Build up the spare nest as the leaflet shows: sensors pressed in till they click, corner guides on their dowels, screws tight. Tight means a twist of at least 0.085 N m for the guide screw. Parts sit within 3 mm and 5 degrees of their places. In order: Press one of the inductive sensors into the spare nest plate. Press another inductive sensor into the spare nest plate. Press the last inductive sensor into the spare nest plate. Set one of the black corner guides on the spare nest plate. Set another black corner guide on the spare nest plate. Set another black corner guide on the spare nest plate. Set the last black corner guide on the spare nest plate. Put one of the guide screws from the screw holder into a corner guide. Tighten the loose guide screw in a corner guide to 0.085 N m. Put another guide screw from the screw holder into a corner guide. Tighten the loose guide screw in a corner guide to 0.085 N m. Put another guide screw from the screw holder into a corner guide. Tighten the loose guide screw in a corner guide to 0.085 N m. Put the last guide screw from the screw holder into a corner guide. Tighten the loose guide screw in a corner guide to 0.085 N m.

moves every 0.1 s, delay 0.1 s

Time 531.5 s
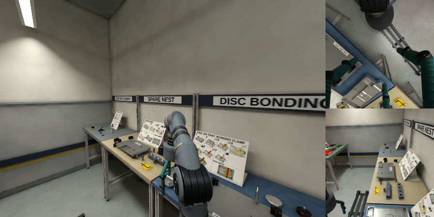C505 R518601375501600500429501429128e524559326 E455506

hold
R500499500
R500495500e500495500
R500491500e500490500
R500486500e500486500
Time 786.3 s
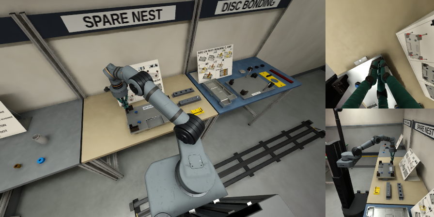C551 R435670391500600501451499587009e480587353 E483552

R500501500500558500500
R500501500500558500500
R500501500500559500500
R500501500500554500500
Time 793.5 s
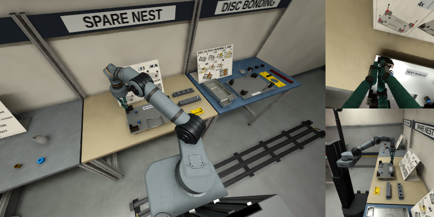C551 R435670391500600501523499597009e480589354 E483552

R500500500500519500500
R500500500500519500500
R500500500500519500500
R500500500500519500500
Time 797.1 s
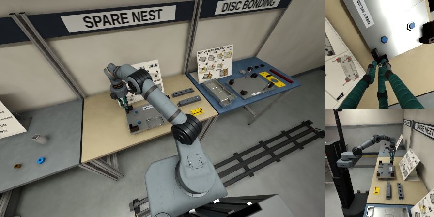C551 R435670391500600500569500428019e478584353 E483552

R500500500500449500500
R500499500500468500500
hold
hold
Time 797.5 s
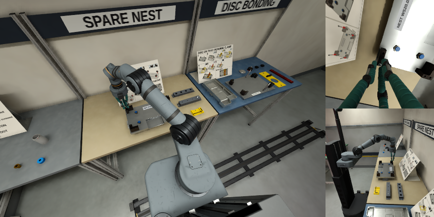C551 R435670391501600500599499485019e478583353 E483552

hold
R500501500500504500482
R500501500500512500500e503504500
R500500500500529500500
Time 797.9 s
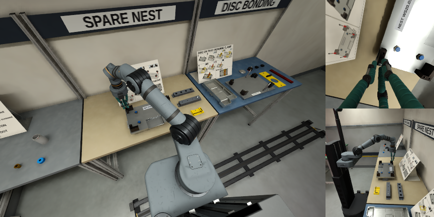C551 R435670391501600500599499486019e478583353 E483552

R501499500500546500500
R500499500500553500500
R500499500500554500500
R500499500500554500500
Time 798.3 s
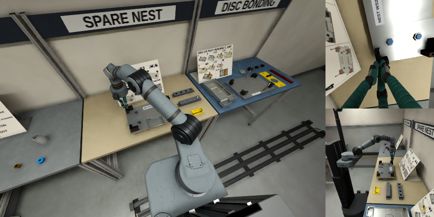C551 R435670391500600500580500440009e478584353 E483552

R500499500500554500500
R500499500500554500500e503503500
R500499500500555500500
R500499500500554500500
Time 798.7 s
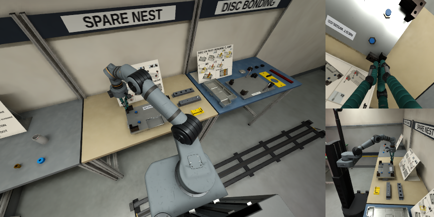C551 R436670391500600500501500400009e479584353 E483552

R500499500500554500500
R500499500500554500500
R500499500500554500500
R500499500500554500500
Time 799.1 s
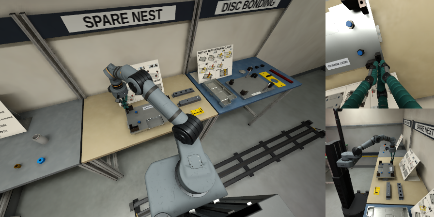C551 R436671391500600500427500432009e479585353 E483552

R500499500501555500500e502503499
R500499500501555500500
R500499500500554500500
R500499500500554500500
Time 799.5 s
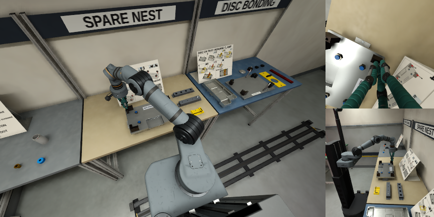C551 R435671391500600501400500508009e479586353 E483552

R500499500500554500500
R500499500500554500500
R500499500501554500500e502505499
R500499500501554500500
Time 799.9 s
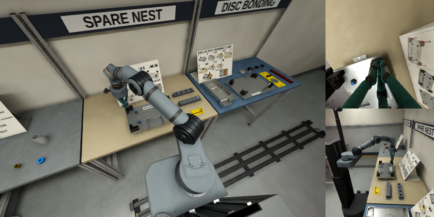C551 R435671391501600501438500578009e479586353 E483552

R500499500500552500500
R500499500500539500500
R500499500500526500500
R500499500500519500500
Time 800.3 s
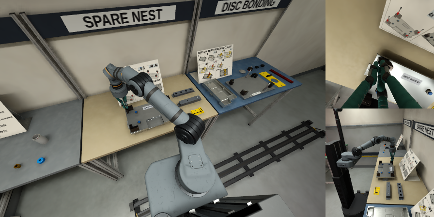C551 R436670391501600501506499600009e480588353 E483552

R500499500500518500500
R500499500500518500500
R500499500500517500500
R500499500500517500500
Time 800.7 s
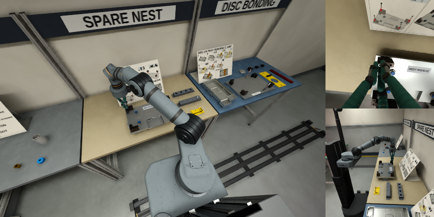C551 R435670391501600500531499595009e480588354 E483552

R500499500500518500500
R500499500500518500500
R500499500500518500500
R500499500500518500500
